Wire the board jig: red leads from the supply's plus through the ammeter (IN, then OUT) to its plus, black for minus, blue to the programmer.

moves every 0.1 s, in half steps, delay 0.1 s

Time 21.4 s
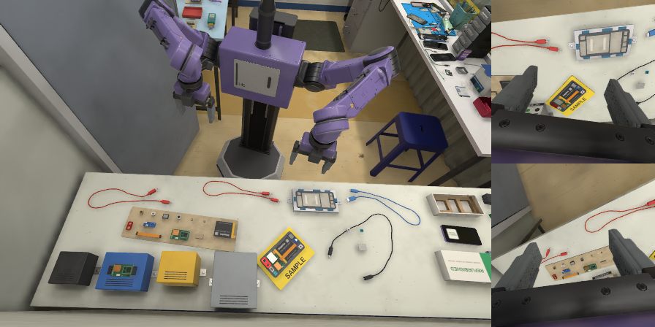C559 R463653386500600500595500469094e427610462 L554665348500600500595500469094e608616411

hold
R500496500 L500496500
R500484500e500484500 L500484500e500484500
R500468500e500468500 L500468500e500468500
R500448500e500452500 L500450500e500450500
R501434502e502442501 L501434502e499440502
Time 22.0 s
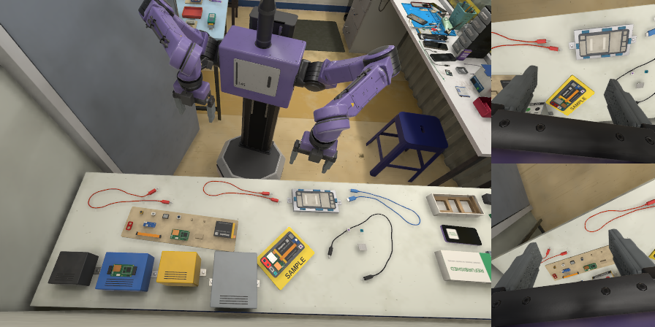C559 R463651386500600500595500469094e428608462 L554663347500600500595500469094e608614411

R501430502e504438501 L501430502e497438503
R500434500e502440501 L500434500e498440501
R500438500e502440499 L500438500e498440501
R500442500e500442500 L500442500e500442500
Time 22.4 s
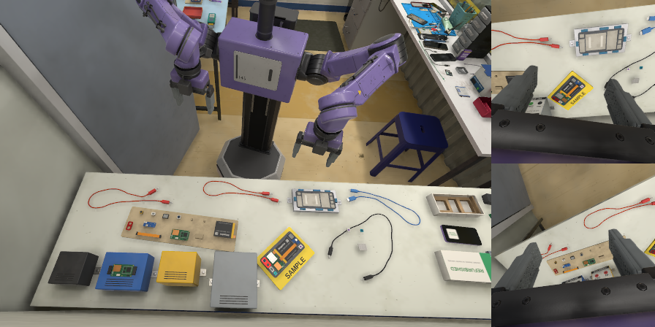C559 R463641387500600500595500469094e428599462 L554653348500600500595500469094e608605412

R500444500e500442500 L500442500e500442500
R500444500e498442501 L500444500e500444500
R500442500e500442500 L500442500e500442500
R500446500e498442501 L500446500e502444499
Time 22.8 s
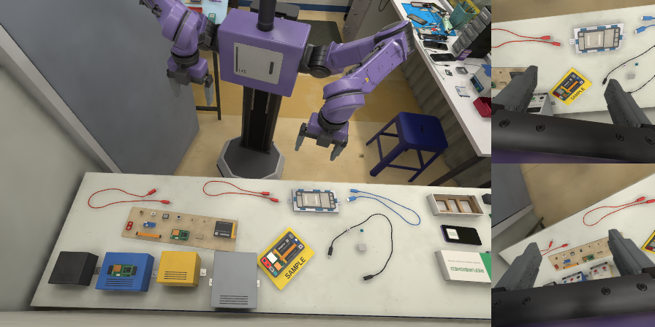C559 R463632386500600500595500469094e428590462 L554644348500600500595500469094e608596412

R500456500e494446500 L500456500e503446497
R500472500 L500472500
hold
hold
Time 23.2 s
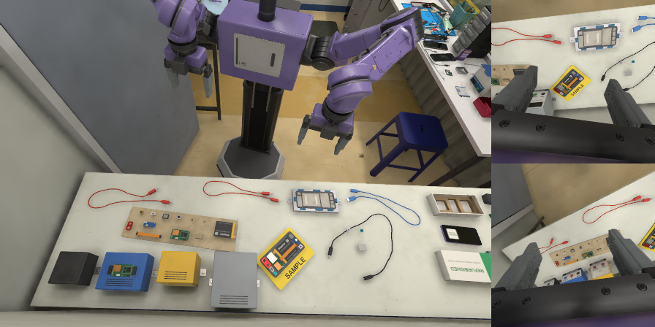C559 R463624386500600500595500469094e428582461 L554637348500600500595500469094e608588411

hold
hold
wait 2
R498502501
R495510497499502502500
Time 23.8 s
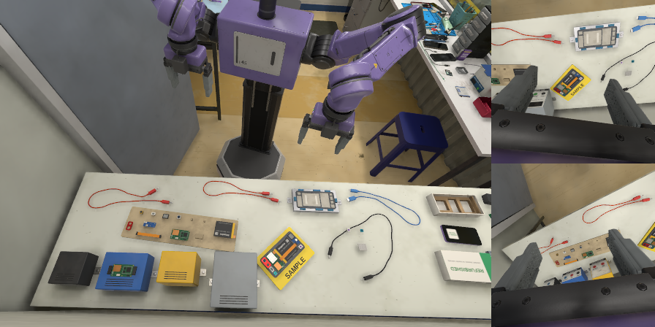C559 R463624386500600500595500469094e427581461 L554636347500600500595500469094e608587411

R490520492495506505500
R484534486494512508500
R480548480491516511500e494504500
R475564476487518514500e494504500
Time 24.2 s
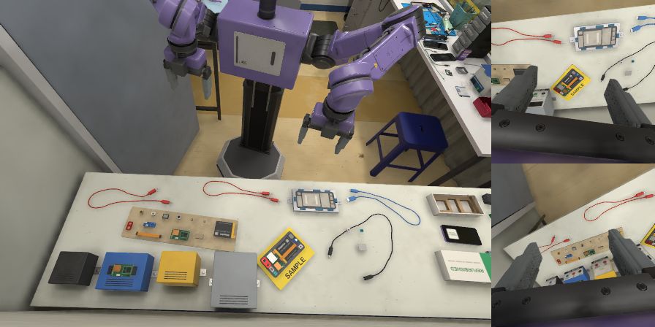C559 R462626385498600498594501467094e427582461 L554636347500600500595500469094e608587411

R472578474484520517500e492504500
R472590472479524516500e487508499
R471600470475526515500e485512498
R476608471470526510500e483514498
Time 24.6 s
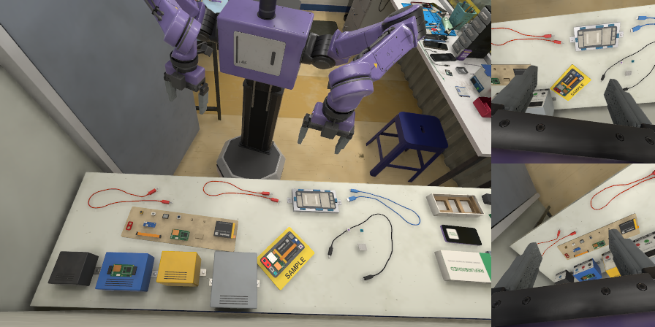C559 R458637381489599492590506456094e426582461 L554636347500600500595500469094e608587411

R482614472466524505500e481514499
R494614471460520498500e479516499
R510608466454514492500e477518500
R528592459446504484500e475518500
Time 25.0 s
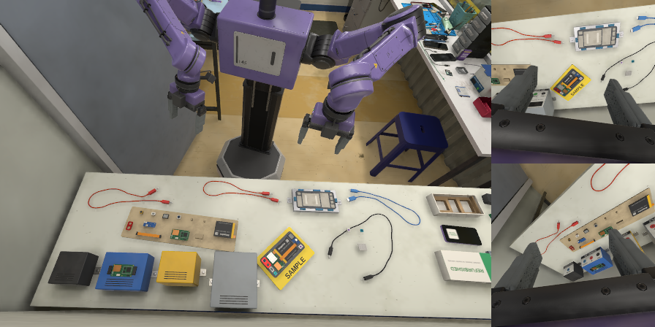C559 R454654377483596477583501444094e423585461 L554636347500600500595500469094e608587411

R553564450437492475500e474518503
R584526442430474469500e474518505
R621486442426454462500e473520507
R653446454424434458500e473520509
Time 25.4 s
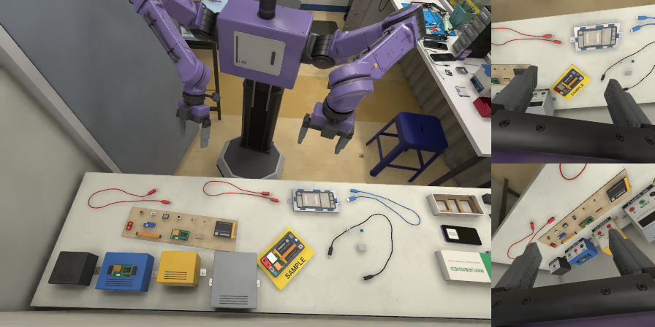C559 R460666369492585448582476448094e419587460 L554636347500600500595500469094e608587411

R677418481429416459500e473518509
R688406520439404465500e474518511
R686414561450394474500e475518509
R671434603463390485500
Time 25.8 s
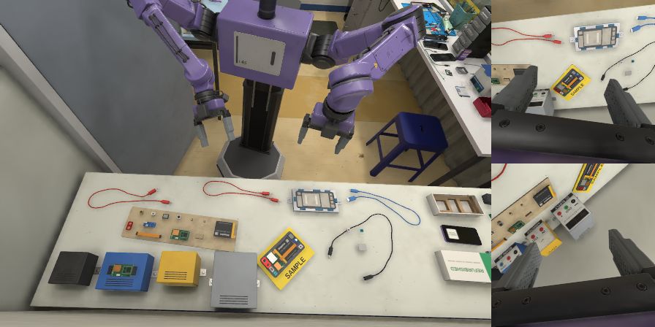C559 R485657364533558425584446496094e416590462 L554636347500600500595500469094e608587411

R646462635474390497500e476518511
R613492656484392510500e476520511
R575522664492398525500e478518510
R535550658496408540500e479518508
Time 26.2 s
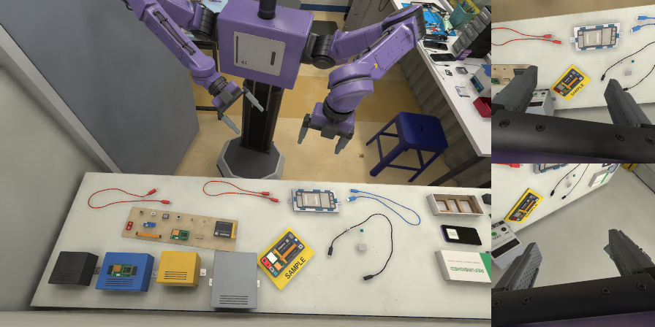C559 R510649382574544448567445550094e413592463 L554636347500600500595500469094e608587411

R497570644500418552500e481516507
R466580621500430560500e483514507
R441582595497444565500e485514506
R425578568493456566500e488512508
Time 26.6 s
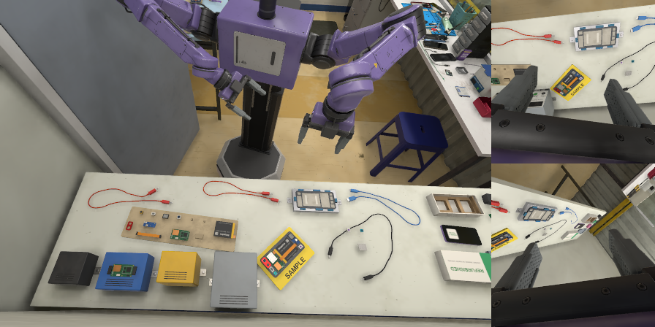C559 R513658405578561484548460578094e410595464 L554636347500600500595500469094e608587411

R414570544489466565500e489510507
R413558523488474561500e491508505
R415546506487482558500e493506504
R422534494484488550500e495506503
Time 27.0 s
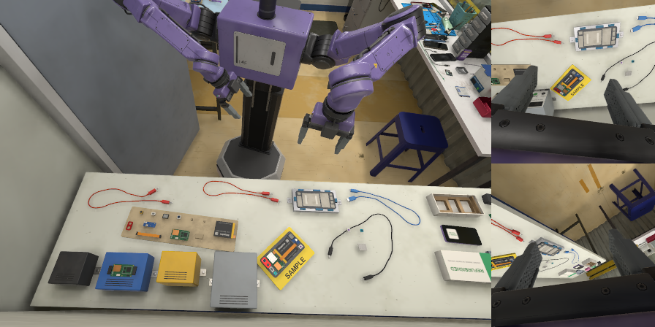C559 R501670415555584495541478589094e407597466 L554636347500600500595500469094e608587411

R435524489484492542500e497504503
R449514487486496533500e497502503
R464508489490498523500e498500501
R477504492
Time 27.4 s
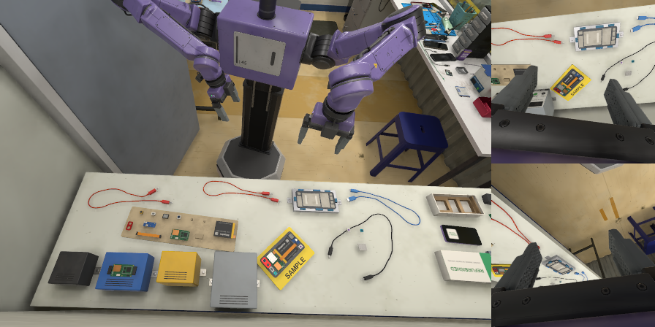C559 R490674414534594491539495592094e407598466 L554636347500600500595500469094e608587411

hold
hold
hold
hold
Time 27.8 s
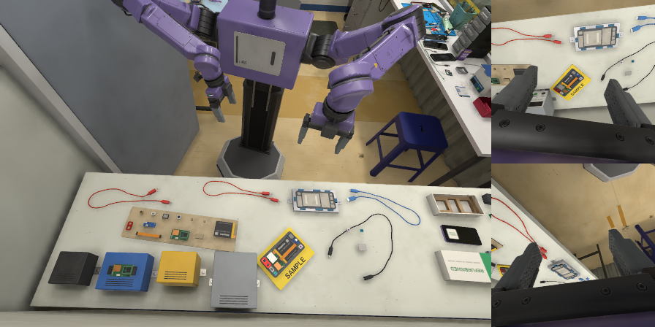C559 R487675413528595488539500592094e406598466 L554636347500600500595500469094e608587411

hold
L497502503
L491504505501502504500
L483508507503504510500
L472512510502508516500e506504500
L462516512504510522500e508504500
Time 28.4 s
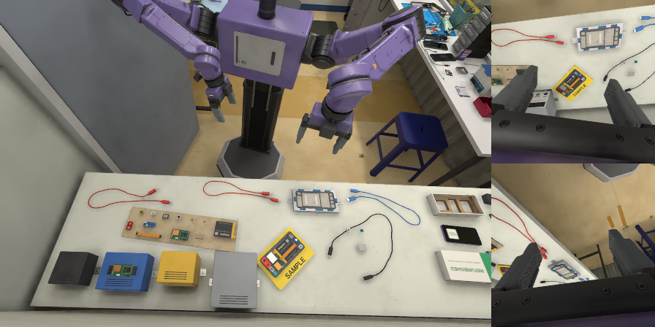C559 R487675413528595488539500592094e406598466 L552637348497600501595503468094e608587411

L448518516503514528500e509504502
L437520519506516536500e510508499
L427520520503518543500e514510498
L419518522502518547500e516512500
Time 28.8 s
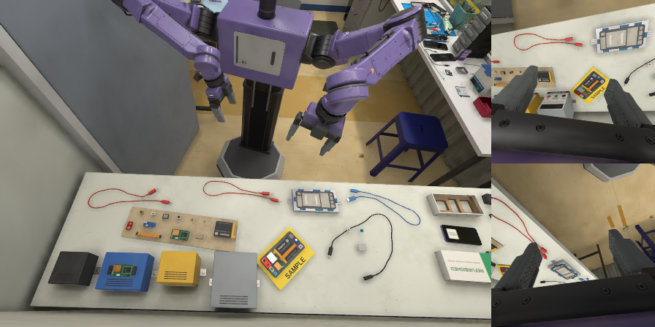C559 R487675413528595488539500592094e406598466 L544640350483598503591517461094e609588411

L413514522500518554500e518512499
L406508521497516557500e521514501
L401502518492514562500e523516500
L400494514489510565500e525518500
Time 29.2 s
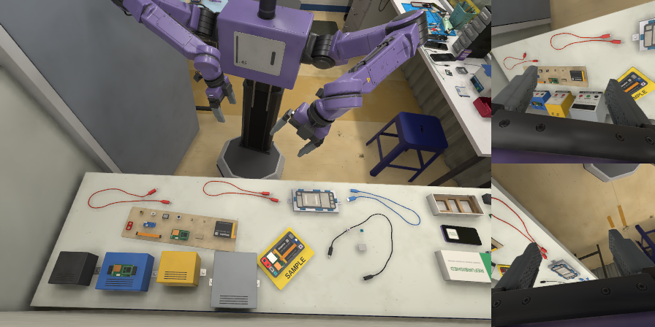C559 R487675413528595488539500592094e406598466 L530642354457590506578541453094e612590411

L405486507485506568500e527520501
L411480499479500568500e527522501
L420474488475492567500e530524502
L432472479470484564500e530526502
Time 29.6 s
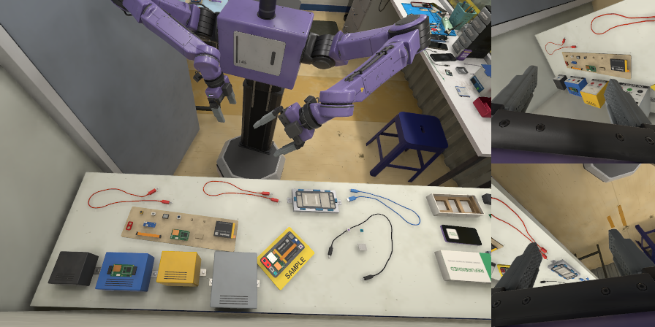C559 R487675413528595488539500592094e406598466 L515641355428570501558561446094e615592411

L448472468468476558500e532526502
L466478459466468551500e532528502
L486486450465458540500e530528504
L508498444465450532500e530530504
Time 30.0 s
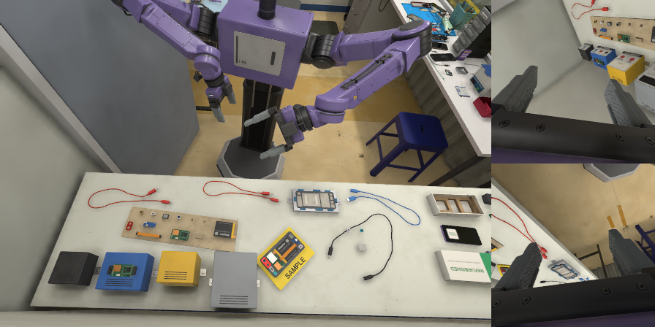C559 R487675413528595488539500592094e406598466 L507637350412544482545567441094e619596411

L528512443468442519500
L549530443471438508500e531530506
L571548448478434496500e531530506
L589562455486430485500e531532506
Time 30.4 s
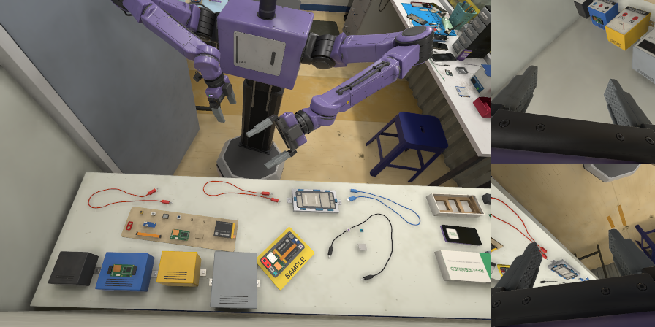C559 R487675413528595488539500592094e406598466 L511639341418528450555562445094e624600412

L608572464498428476500e527528509
L626580474509424473500e525526510
L641582485521422471500e524522512
L653582498531418475500e525518514
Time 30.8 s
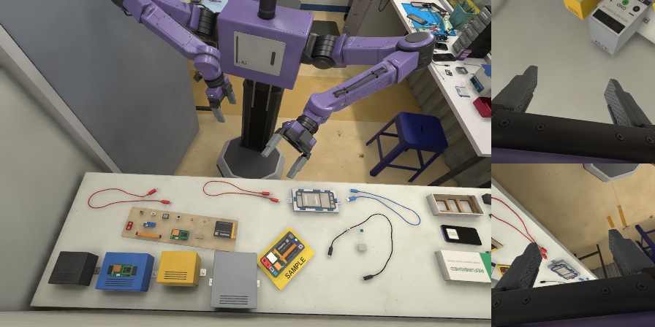C559 R487675413528595488539500592094e406598466 L528649335446535423578554470094e628605413

L662580510540416481500e523516517
L663574528546414487500e522512519
L659568544550412495500e517510518
L650562563553412498500e517508518
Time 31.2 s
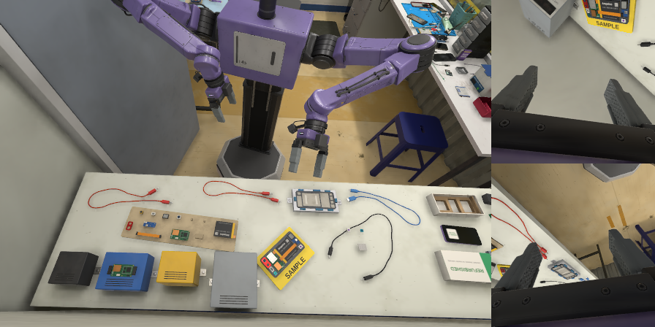C559 R487675413528595488539500592094e406598466 L552662337486555418586547517094e633609416

L637556577552412500500e517508516
L620548590552416502500e512506515
L601540599551422503500e512506515
L584532604548428502500e509504512
